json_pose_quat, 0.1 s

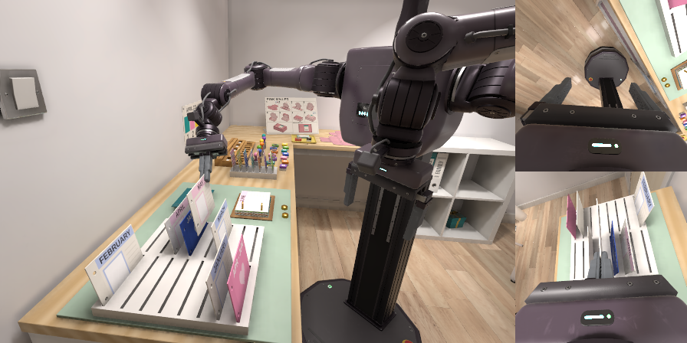R 533 -252 188, 41 59 -70, 69 -70 -19, 1. L 397 161 222, -15 -10 -98, -1 -99 10, 110. Base. Camera 839 348 465, -59 -72 -36, -78 63 3
{"right": {"position": [0.533, -0.252, 0.188], "rotation": [0.224, -0.865, -0.314, -0.320], "gripper": 0.001}, "left": {"position": [0.397, 0.161, 0.222], "rotation": [0.050, 0.996, -0.010, -0.076], "gripper": 0.110}, "base": [0.000, 0.000, 0.000]}

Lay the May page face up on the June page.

{"right": {"position": [0.532, -0.258, 0.220], "rotation": [0.234, -0.867, -0.309, -0.312], "gripper": 0.000}}
